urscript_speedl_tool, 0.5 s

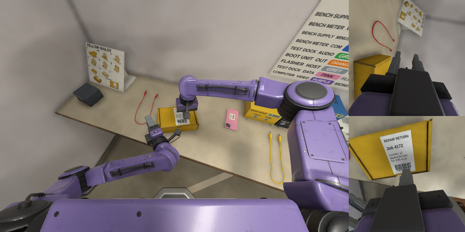R 56 573 386, 0 100 1, 99 0 12, 0. L -119 535 332, -45 14 88, -2 -99 14, 34. Base. Head 0 56. Camera 686, 0 83 56, 100 0 0

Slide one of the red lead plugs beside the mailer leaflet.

speedl(in_tool([-0.025, 0.166, -0.097, 0.00, 0.00, 0.00]), a=5) # right
rq_move(146) # right
speedl(in_tool([0.001, 0.001, 0.000, 0.00, 0.00, 0.00]), a=5) # left
rq_move(162) # left
set_base([0.000, 0.000, 0.000])
set_head([0.00, 0.00])
